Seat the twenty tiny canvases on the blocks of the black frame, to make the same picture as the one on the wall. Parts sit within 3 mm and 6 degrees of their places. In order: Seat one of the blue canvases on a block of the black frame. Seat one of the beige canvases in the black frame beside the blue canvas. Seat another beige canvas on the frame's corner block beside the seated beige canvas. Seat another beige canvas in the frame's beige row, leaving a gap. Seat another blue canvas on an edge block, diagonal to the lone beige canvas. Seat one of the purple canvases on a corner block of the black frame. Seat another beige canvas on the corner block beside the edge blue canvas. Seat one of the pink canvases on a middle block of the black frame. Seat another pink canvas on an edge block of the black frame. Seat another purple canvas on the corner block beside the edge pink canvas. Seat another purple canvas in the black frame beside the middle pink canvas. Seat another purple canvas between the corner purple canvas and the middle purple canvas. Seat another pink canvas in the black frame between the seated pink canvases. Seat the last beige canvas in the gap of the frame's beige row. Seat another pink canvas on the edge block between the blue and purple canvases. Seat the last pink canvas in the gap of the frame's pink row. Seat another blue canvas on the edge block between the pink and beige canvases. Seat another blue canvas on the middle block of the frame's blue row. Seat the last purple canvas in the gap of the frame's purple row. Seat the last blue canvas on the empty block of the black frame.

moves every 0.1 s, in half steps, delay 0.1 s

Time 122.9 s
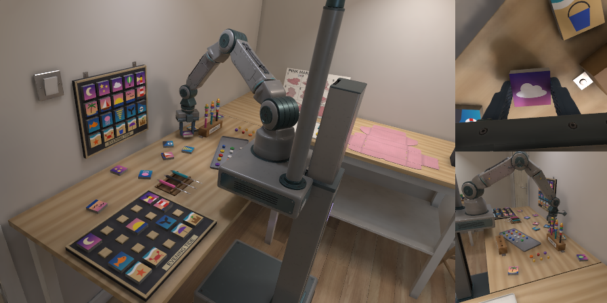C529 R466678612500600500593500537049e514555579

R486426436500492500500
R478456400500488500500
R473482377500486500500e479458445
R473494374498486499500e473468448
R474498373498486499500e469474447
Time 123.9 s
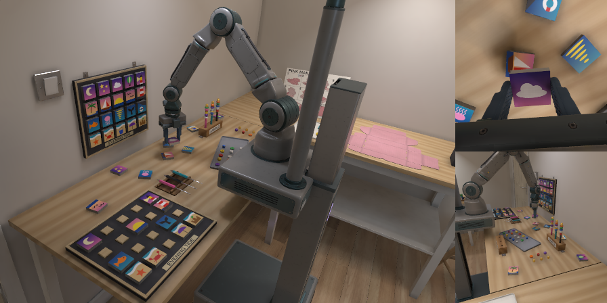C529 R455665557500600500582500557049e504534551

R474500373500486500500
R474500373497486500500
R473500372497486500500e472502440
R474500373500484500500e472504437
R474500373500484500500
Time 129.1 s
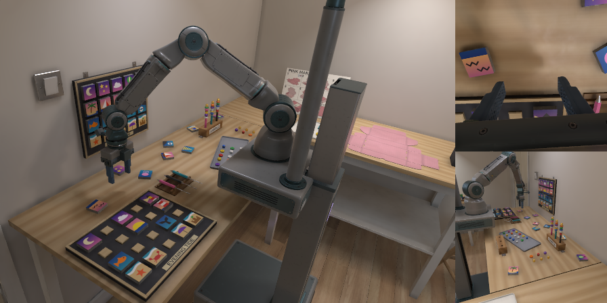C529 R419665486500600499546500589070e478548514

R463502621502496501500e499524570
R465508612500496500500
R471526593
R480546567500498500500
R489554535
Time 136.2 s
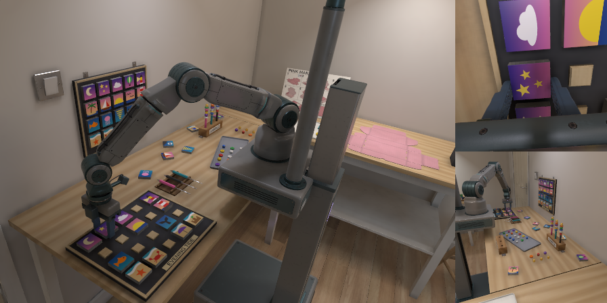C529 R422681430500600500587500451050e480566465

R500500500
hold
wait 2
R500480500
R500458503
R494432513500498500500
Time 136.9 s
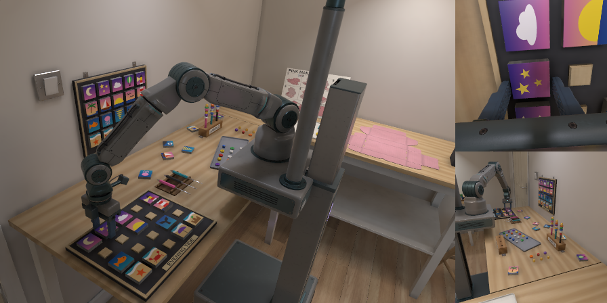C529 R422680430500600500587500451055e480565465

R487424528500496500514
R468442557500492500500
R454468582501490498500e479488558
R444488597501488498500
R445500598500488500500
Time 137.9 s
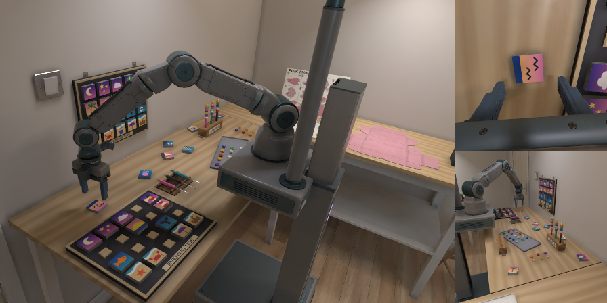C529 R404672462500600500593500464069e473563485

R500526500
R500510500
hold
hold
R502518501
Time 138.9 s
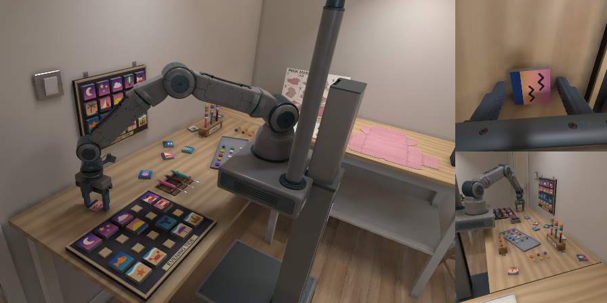C529 R404684463500600500593500465069e470571485

hold
hold
R502498501500502500474
hold
hold
R500500500
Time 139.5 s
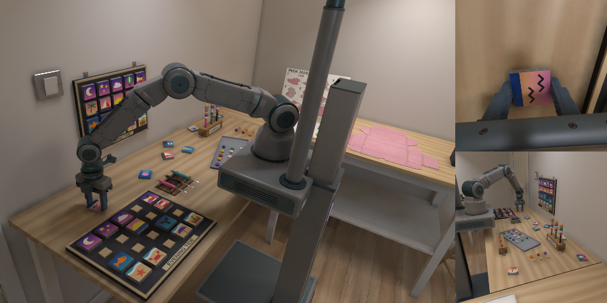C529 R404685463500600500593500464049e470571485

R500488500
R500468500
R503438500500496500500
R506414500500490500500
R515416497500476500500
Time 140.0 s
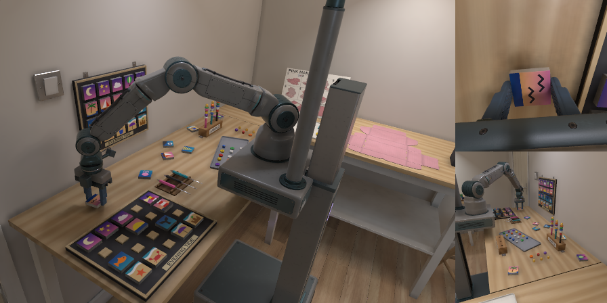C529 R404676463500600500594500466049e471566485

R525442495500458500500
R534470494501442498500e515462523
R535488493501436498500
R536498491500436500500
R539500491498436499500
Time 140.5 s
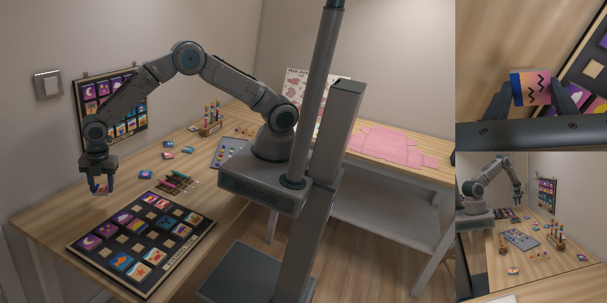C529 R412665461500600500600500509049e476554489

R539500491500436497500
R538500493501436498500
R538500493500434500500
R538498493500434500500
R536500494500436500500
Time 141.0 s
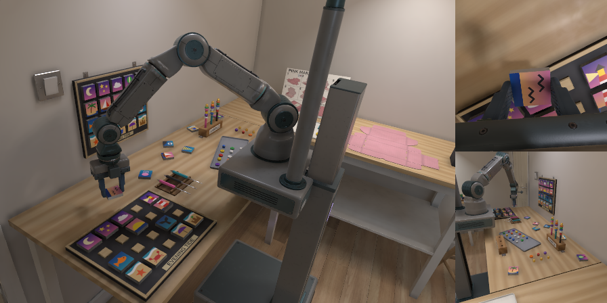C529 R422665459500600500577500563049e478549493

R536500491500436500500e503488521
R537500490500436500500e502490523
R538500493500436500500
R538500493501436498500
R538500493501436498500
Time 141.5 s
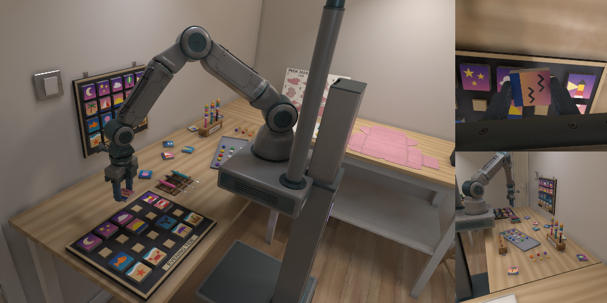C529 R431665457500600500530500596049e479546498

R538500493500434500500
R538500493500434500500
R538498493500436500500
R539500491500436500500
R538500493500436500500
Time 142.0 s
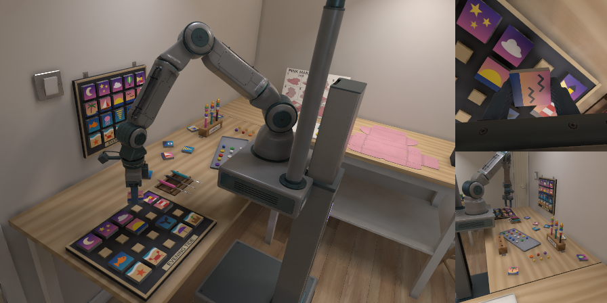C529 R441665455500600500471500596049e481543501

R536500494501436498500e500500518
R536500491501436498500
R535502493500440500500
R529506493500450500500
R522510495500460500500
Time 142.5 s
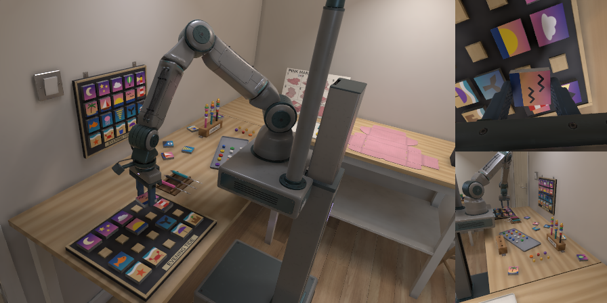C529 R451666453500600500424500565049e481543505

R517512496500472500500
R510508498500484500500
R506504500500492500500
hold
hold
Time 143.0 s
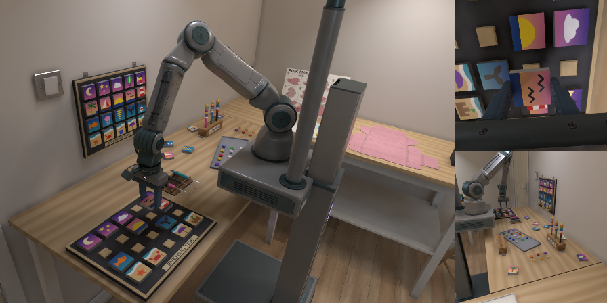C529 R454668452500600500413500550049e481543505

hold
R497524500
R497546500
R497552500
R498544499
R500532500
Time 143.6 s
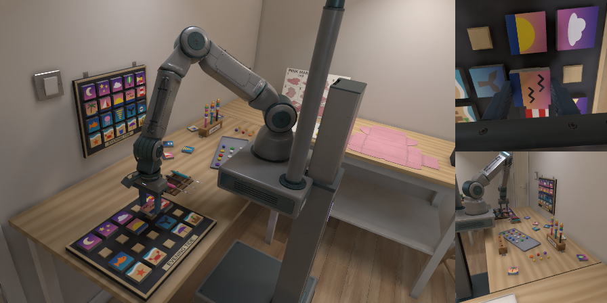C529 R453675452500600500414500550049e478548502

R500524500
R500518500
R502514501
R500508500
R500502500
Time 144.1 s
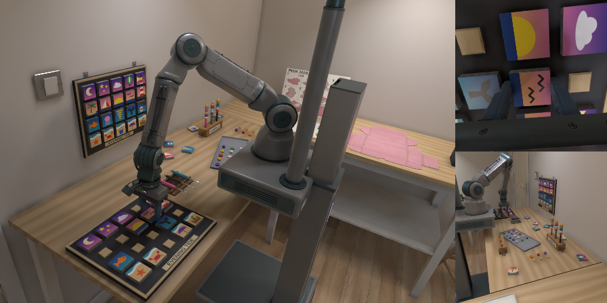C529 R453681452500600500414500550049e475552500

hold
hold
R500502500500500500510
R500502500500500500506
hold
hold
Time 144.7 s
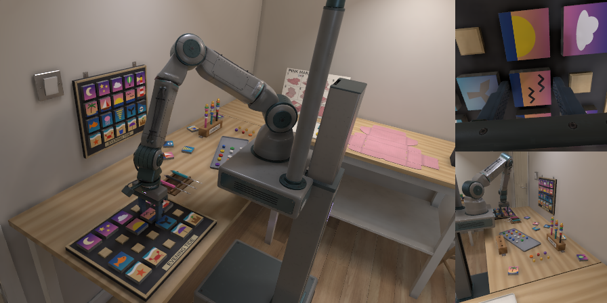C529 R453682452500600500414500551055e475552500

hold
hold
R500476500e505488515
R500450503
R502424520
R506416542500502500503
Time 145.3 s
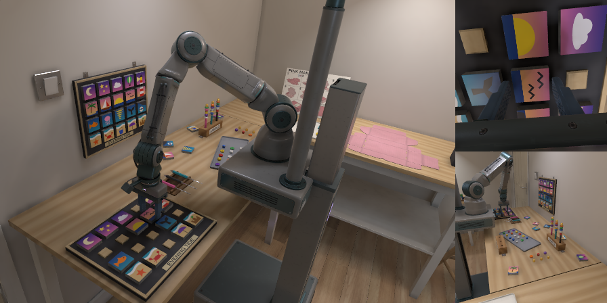C529 R453677452500600500414500550055e477550502

R508428580500504500500
R512452613500506500500
R513470629500506500500
R512476631501506498500e548466588
R513478632501506498500
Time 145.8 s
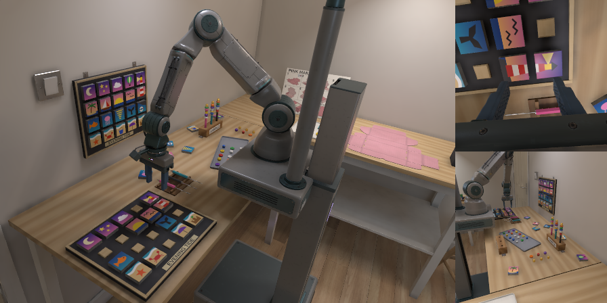C529 R455661474499600500416500554058e489535519

R513478632500508500500
R515478631500508500500
R515478631501506498500
R513478632501506498500
R513478632500506500500e564490570
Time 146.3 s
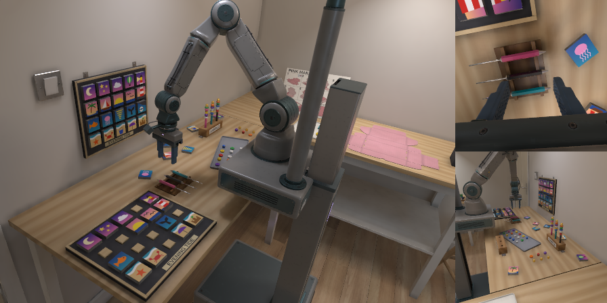C529 R459655508500600500419500559058e504528540

R513476632500508500500
R512478634500508500500
R513478632501506498500
R513478632501506498500
R513478632501508498500
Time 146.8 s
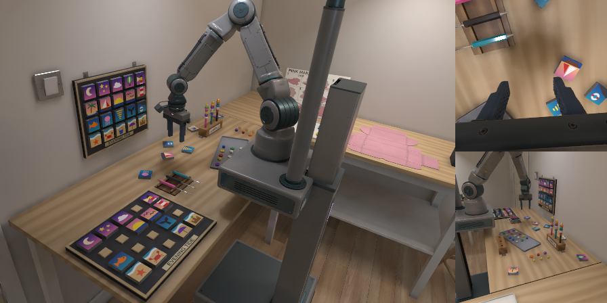C529 R463650543500600499423500563058e521526556

R513478632502508501500e552512547
R515478631502506501500
R515478631500506500500
R513478632501508498500
R512478631501508498500
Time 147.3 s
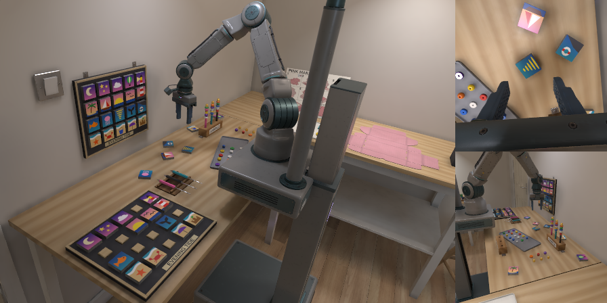C529 R466644577500600499427500568058e534529568

R513476629500506500500
R515478631502506501500e525536542
R516478632502508501500
R515480631500508500500
R512490628501506498500
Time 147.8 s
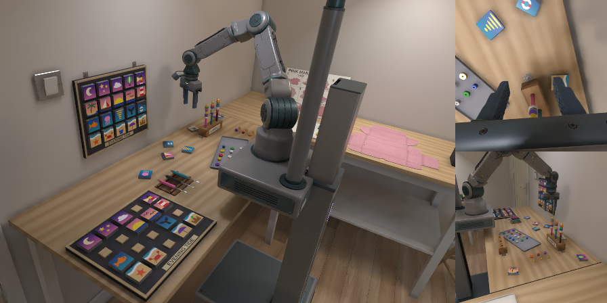C529 R470638611500600500431500572058e540538578

R511510617501506498500
R507548585
R505582549502504501500
R500598521e490558531
R499594510
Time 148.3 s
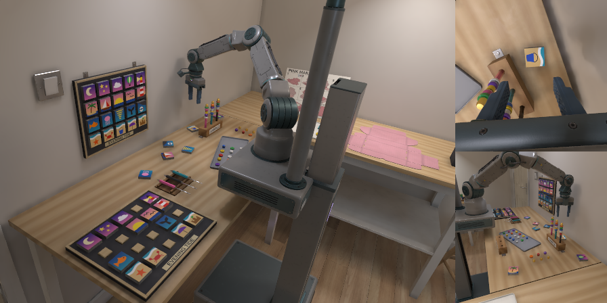C529 R473645636500600499434501575058e538553588

R499586504
R499580502
R500574500
R500568500
R500556500
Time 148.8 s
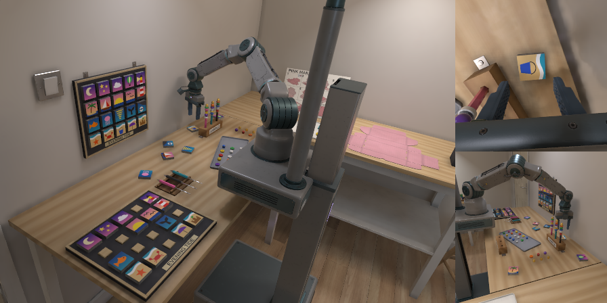C529 R473668638500600500435500576058e535565593

R500544500
R501528498
R501518498
hold
hold
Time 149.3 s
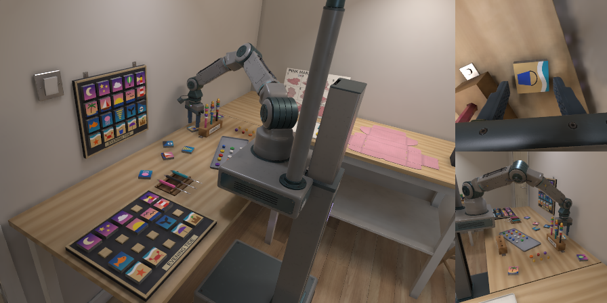C529 R473678638500600500435500576058e533571595

hold
hold
R496518499
R494532498
R496534499
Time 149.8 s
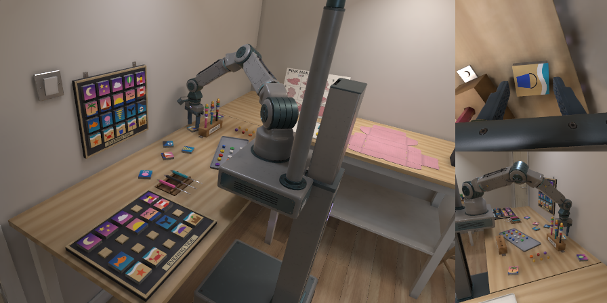C529 R472681638500600500435500576058e532572595

R499522502
hold
hold
hold
R501500498500500500485
hold
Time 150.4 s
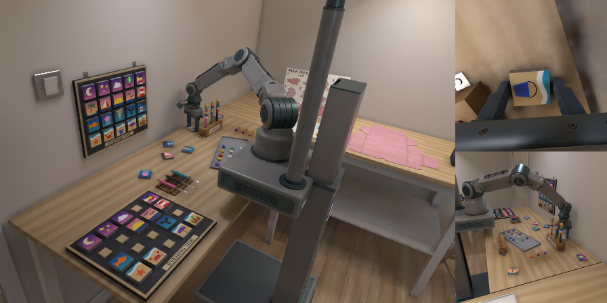C529 R472684638500600500435500576058e531575596

hold
hold
R500498500
R500486500
R500470500e511484499
R500450500
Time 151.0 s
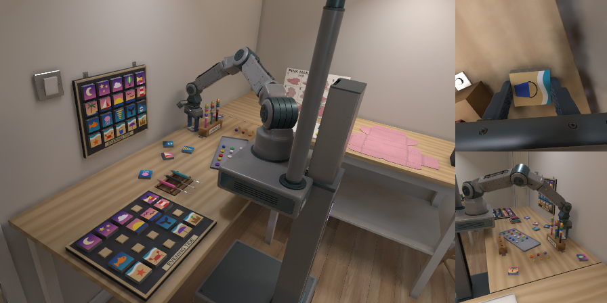C529 R472684638500600500435500576049e531575596

R500436500
R500426500
R498422499
R500418497
R501418496
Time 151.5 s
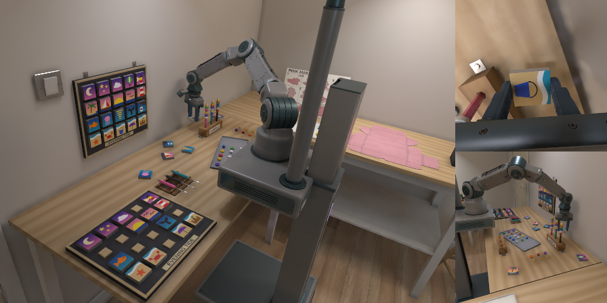C529 R472667638500600500435500576049e534565593

R501414490
R500410482500498500500e518450479
R501402472
R501400459500498500500
R500418429498496499500
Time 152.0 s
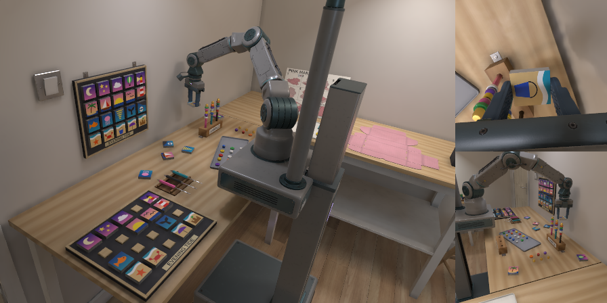C529 R472644634500600500434500575049e539551587

R500446398498496499500
R500482379500494500500
R502508371500494500500e510448454
R501522369498494499500
R501524369497494500500
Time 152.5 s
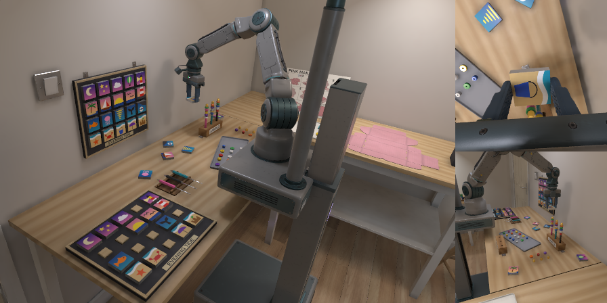C529 R472633608500600501431499573049e542533574

R499522368499494502500
R501522367500494500500
R499522368498494499500
R501522369497494500500
R502522371499494502500e473480461
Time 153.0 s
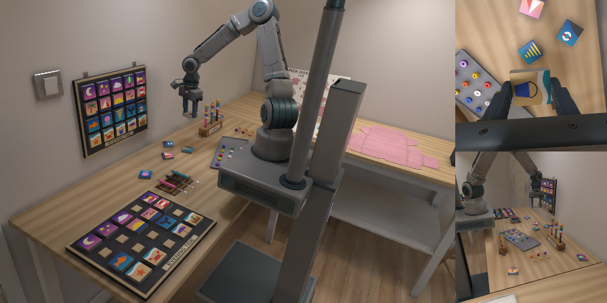C529 R472639574500600501428500569049e538524562

R502522371500494500500
R501522369498494499500
R499522368498494499500
R502522368500494500500
R501522369499494502500
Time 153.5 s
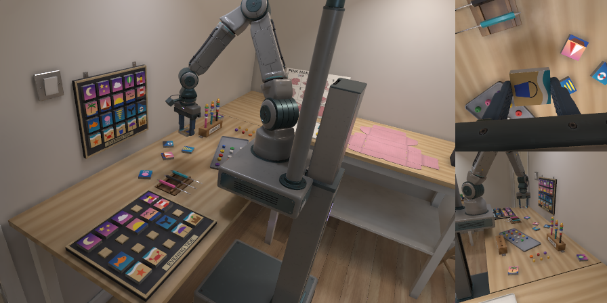C529 R473645540501600500424500565049e529519550

R501522369499494502500
R501522369497494500500
R502522368498494499500e437512444
R502522368500494500500e436516440
R501522369500494500500e438518431
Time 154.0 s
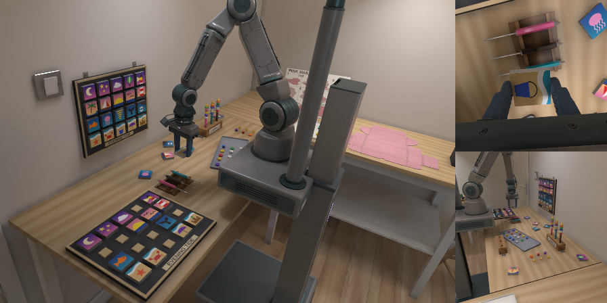C529 R473651506500600500421500561049e513519535

R502522368497494500500e440522425
R502522368497494500500e444526421
R502522368500494500500e447530418
R501522369500494500500
R501522369499494502500
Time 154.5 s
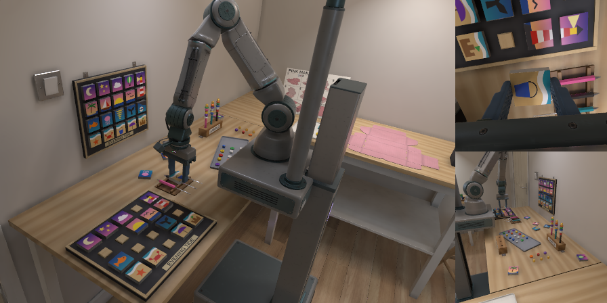C529 R473657472500600500418500557049e498526515

R502522371499494502500
R502522371500494500500
R501522375
R502522386497496500500
R503522410497496500500
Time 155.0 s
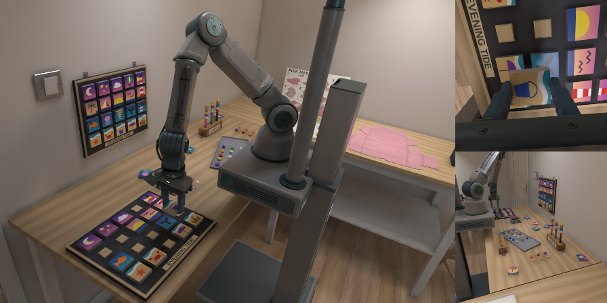C529 R473663438500600501415500552049e488536492

R500522435499496502500e482538456
R500518460e486528473
R500510479e495516485
R501502490e499506492
Re500502497
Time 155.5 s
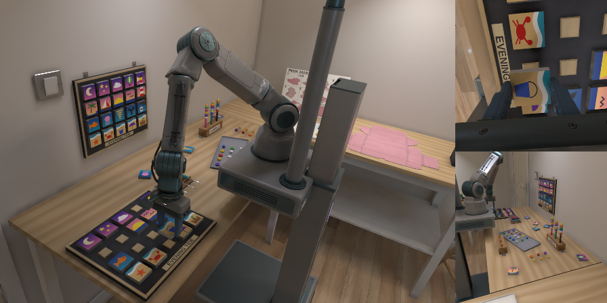C529 R474668422500600500414500550049e484545482

R500500500
hold
hold
hold
R499522502
R497542503
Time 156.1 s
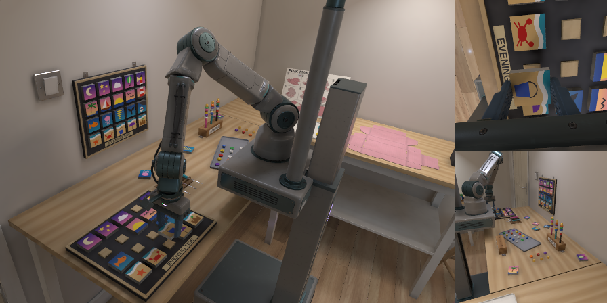C529 R474668422500600500414500550049e484545481

R497550503
R497542500
R500534500
R500524500
R500518500
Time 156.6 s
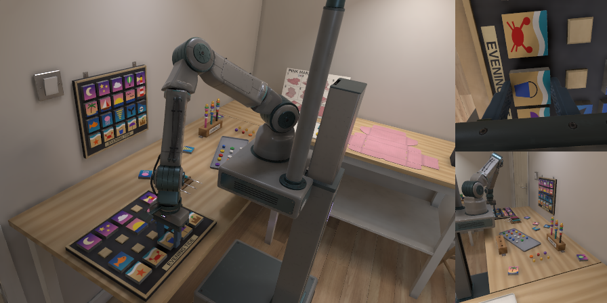C529 R473679422500600500414500550049e481551477

R500514500
R500508500
hold
hold
R502502501500500500510
R502502501500500500506
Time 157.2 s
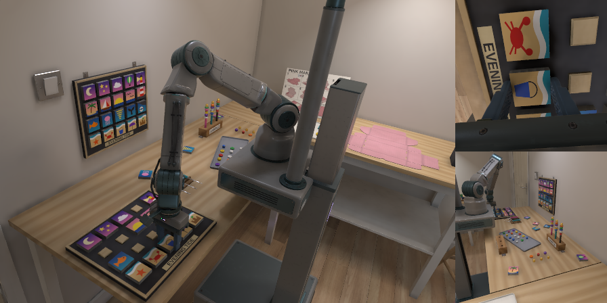C529 R473681422500600500414500550049e481553476

hold
hold
hold
hold
R500476500
R497452503
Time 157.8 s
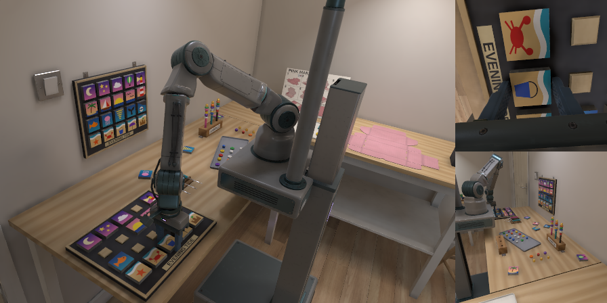C529 R473681422500600500414500550055e481553476

R493428518
R485422540500502500515
R473442574
R466472608501504498500
R465492625501504498500
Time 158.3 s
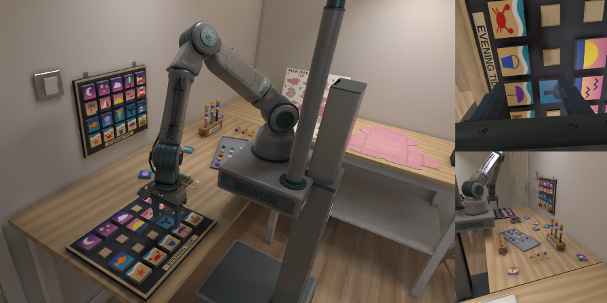C529 R469666433500600500414500551070e485542487

R469498626500504500500e503480589
R478500628500504500500
R485500629500504500500
R489500630500504500500
R495500630500504500500
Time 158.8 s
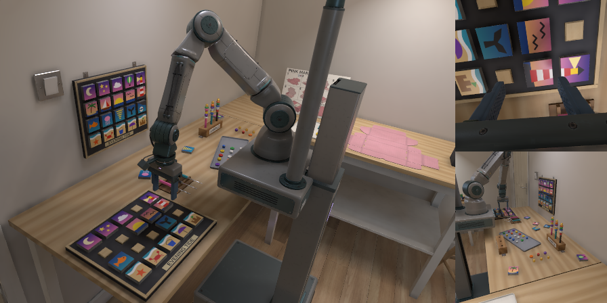C529 R463665466500600500416500554070e487535510

R500500629501504498500
R506500629501504498500
R512500628500504500500
R518500631502504501500e542488578
R522500629502504501500e546490576
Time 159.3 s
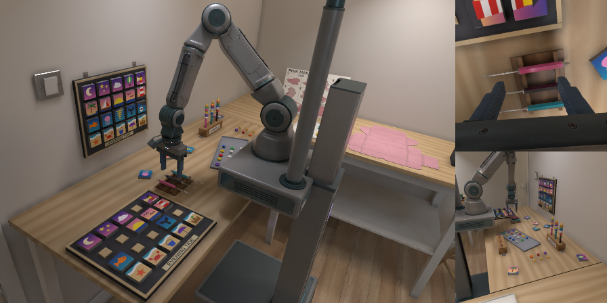C529 R464665500500600499418500557070e495531530

R529500627501504498500
R534500624501504498500
R538500625500504500500
R543500623500504500500
R549500621500504500500
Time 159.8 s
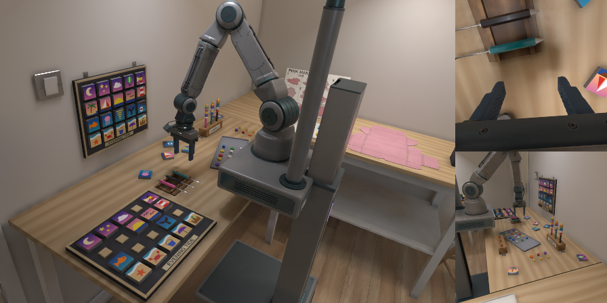C529 R473665533500600500420500560070e509529549

R553500616
R557500615503504500500e574502555
R562500616e578504553
R567500612500504500500e580504547
R573500609500504500500e581504543
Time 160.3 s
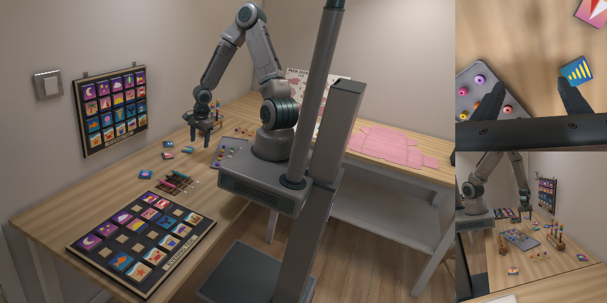C529 R488665563500600500422500563070e528529564

R577500605501504498500e584508537
R579500601501504498500e585510533
R583500597500504500500
R589498596500504500500
R593500592500504500500
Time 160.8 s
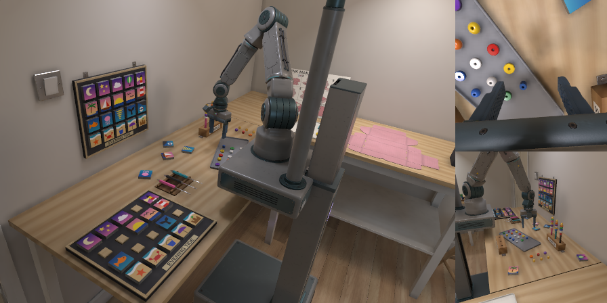C529 R509665589500600499424500565070e550531574

R596500587501504498500
R597500583501504498500
R601498578501504498500
R605500574500504500500e585520502
R611500571500504500500e585522499
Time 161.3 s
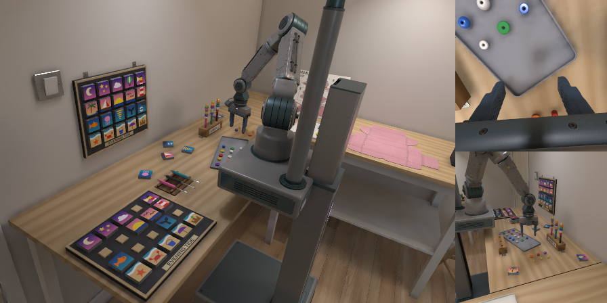C529 R534665611500600500427501568070e572535577

R613500565500504500500e580524495
R615500559503504500500e574522490
R618500553501504498500
R620500547501504498500
R618502543500504500500
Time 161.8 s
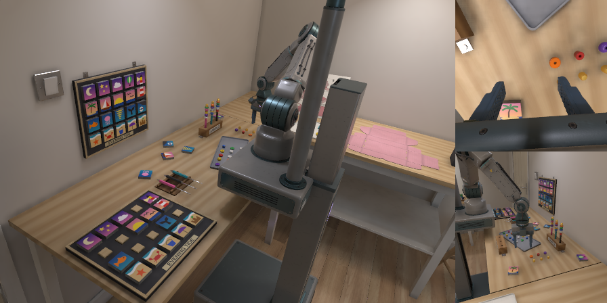C529 R564665626500600500429500570070e593542575

R615514535500504500500
R601530526500504500500
R568550516
R533558507501502498500
R512546502
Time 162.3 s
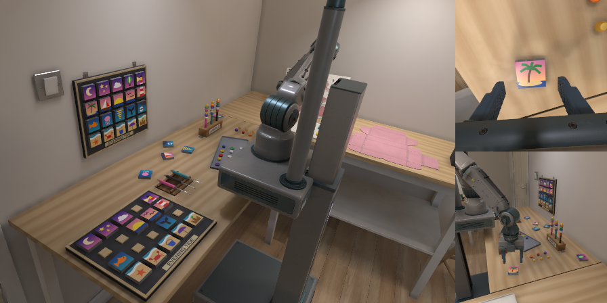C529 R588673633500600499431500572070e607551574

R502528501
R500512500
hold
hold
hold
hold
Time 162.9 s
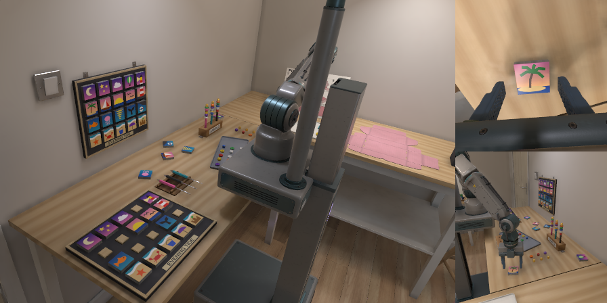C529 R589678634500600500431500573070e607555576

R497518500
R493534499e502524513
R494536500
R497522500
R498510499
